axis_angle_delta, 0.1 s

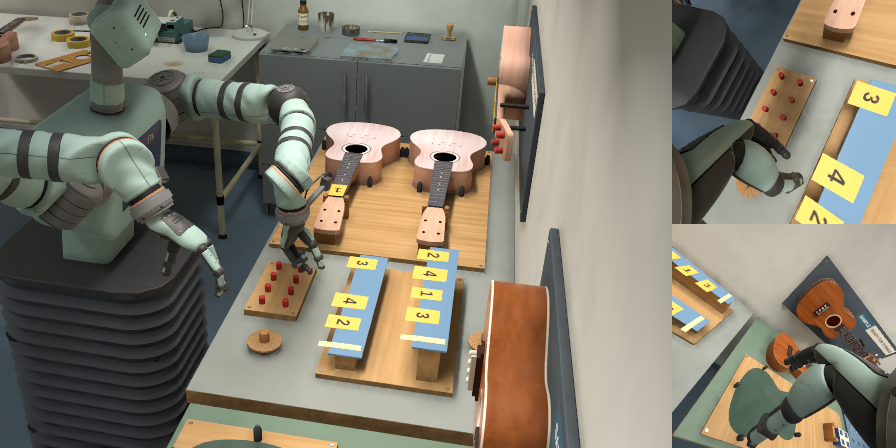R 381 -435 287, 0 0 -100, 97 -25 0, 81, tips 13 -10 103, 18 89 104, 3 90 105. L 486 -88 109, 62 -14 -77, 72 -29 63, 12, tips 12 -22 104, 13 -57 105, 5 -37 62. Base. Camera 779 -1355 934, -17 86 -49, 98 20 2

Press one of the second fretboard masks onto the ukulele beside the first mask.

right position: 0.0 0.0 0.0
left position: 0.7 -3.9 -1.0; rotation: -0.47 -0.54 0.70 9.3; gripper: 1.3; thumb: 0.0 0.0 0.0; index: 0.0 0.0 0.0; middle: 0.0 0.0 0.0
base: 0.0 0.0 0.0
